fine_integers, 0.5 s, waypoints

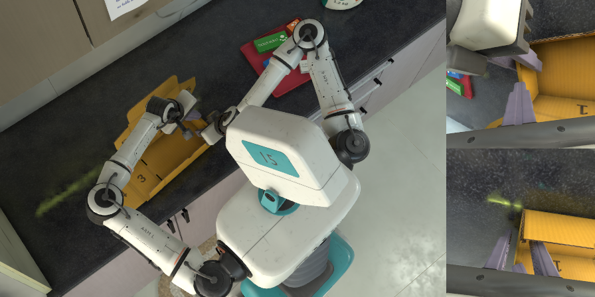R 444 -100 32, 51 3 -86, 0 100 3, 36. L 476 -96 83, 4 -49 -87, 1 87 -49, 0. Base. Camera -130 371 1619, 28 -27 -92, -70 -71 0
44376,-9991,3203,51,26102,407,3593,47648,-9641,8319,2,29994,-7774,0,0,0,0

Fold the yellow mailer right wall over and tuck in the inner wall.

44519,-10029,3115,52,26133,417,3593,47456,-9578,7741,-5,30196,-7207,211,7,12,3
